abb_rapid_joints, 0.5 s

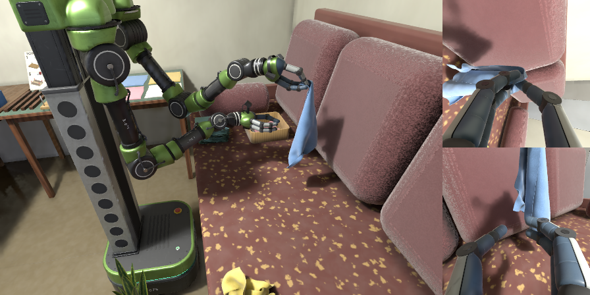R joints -24 -2 109 -36 -23 125, 642 -120 933, 87 -49 -4, -49 -87 2, 30, tips 0 -24 146, 12 23 147, -12 23 147. L joints -36 34 96 7 -27 153, 705 -214 1127, 83 -38 -41, 18 -52 84, 0, tips 0 5 145, 12 -2 147, -12 1 146. Torso joints 519. Base. Camera 322 -1043 1454, 9 83 -55, 99 -14 -5
T_ROB_R: MoveAbsJ [-24.2,-2.3,108.7,-36.0,-22.9,125.2], vmax, fine, tool0;
T_ROB_R: g_MoveTo 29.9;
T_ROB_R: Set_thumb [0.0,-24.1,145.5];
T_ROB_R: Set_index [11.5,23.2,146.7];
T_ROB_R: Set_middle [-11.5,22.8,146.7];
T_ROB_L: MoveAbsJ [-36.4,33.9,96.0,6.8,-27.2,153.1], vmax, fine, tool0;
T_ROB_L: g_MoveTo 0.0;
T_ROB_L: Set_thumb [0.0,4.5,144.8];
T_ROB_L: Set_index [11.5,-1.6,147.1];
T_ROB_L: Set_middle [-11.5,0.9,145.9];
Set_torso [518.6];
Set_base [0.0,0.0,0.0];

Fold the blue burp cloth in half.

T_ROB_R: MoveAbsJ [-29.7,15.3,87.3,-74.7,-40.4,160.6], vmax, fine, tool0;
T_ROB_R: g_MoveTo 30.1;
T_ROB_R: Set_thumb [0.0,-24.5,145.5];
T_ROB_R: Set_index [11.5,23.3,147.1];
T_ROB_R: Set_middle [-11.5,22.5,146.9];
T_ROB_L: MoveAbsJ [-37.7,35.4,94.7,3.7,-28.7,156.0], vmax, fine, tool0;
T_ROB_L: Set_thumb [0.0,-21.2,128.7];
T_ROB_L: Set_index [11.5,20.2,134.6];
T_ROB_L: Set_middle [-11.5,19.8,134.5];
Set_base [0.1,0.0,0.0];
